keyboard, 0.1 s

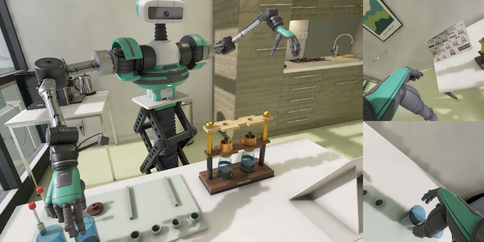R -288 423 395, 0 100 1, 30 1 -95, 70, tips 15 5 124, 24 90 126, 6 89 125, -10 40 66, -21 39 60. L 520 104 1096, 0 100 0, -61 0 79, 96, tips 15 12 123, 21 -106 124, 4 -106 125, -13 -107 122, -28 -104 102. Base. Camera 1309, -2 38 92, 100 5 0

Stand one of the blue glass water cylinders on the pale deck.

R> f3 x1
